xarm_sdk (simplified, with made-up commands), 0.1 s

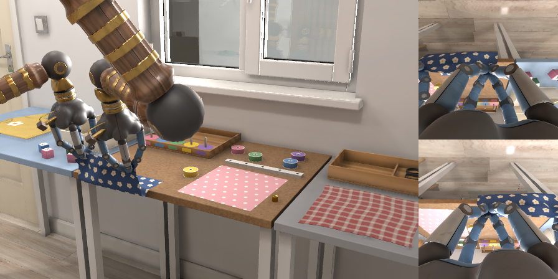R 510 -91 92, 22 -1 -98, 69 71 15, 7, tips 0 -12 179, 13 0 179, 0 14 179, -13 1 179. L 509 91 103, 22 0 -98, -69 71 -16, 6, tips 0 13 179, 13 0 178, 0 -13 179, -13 0 179. Base. Camera -432 -914 560, 82 48 -30, 50 -87 0
right.set_servo_cartesian([509.6, -90.8, 92.3, 171.1, 9.2, 134.5])
right.set_gripper_position(29)
right.move_thumb(0.0, -12.0, 179.1)
right.move_index(13.3, 0.0, 178.7)
right.move_middle(-0.3, 14.3, 178.7)
right.move_ring(-13.3, 1.3, 178.9)
left.set_servo_cartesian([509.3, 91.3, 103.1, -170.9, 8.8, -134.4])
left.set_gripper_position(27)
left.move_thumb(0.0, 12.9, 179.1)
left.move_index(12.7, 0.4, 178.4)
left.move_middle(-0.2, -13.0, 178.8)
left.move_ring(-12.6, -0.5, 178.6)
base.move(0.0, 0.0, 0.0)

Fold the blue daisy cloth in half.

right.set_servo_cartesian([530.7, -91.6, 87.7, 175.3, 5.4, 135.0])
right.set_gripper_position(17)
right.move_thumb(0.0, -10.3, 178.2)
right.move_index(11.9, 0.0, 177.7)
right.move_middle(0.4, 12.9, 177.4)
right.move_ring(-11.9, 0.2, 178.2)
left.set_servo_cartesian([531.9, 90.5, 97.4, -175.4, 4.5, -134.6])
left.set_gripper_position(12)
left.move_thumb(0.0, 11.1, 178.0)
left.move_index(11.1, 0.0, 177.3)
left.move_middle(-0.3, -10.8, 177.7)
left.move_ring(-10.8, -0.4, 178.1)
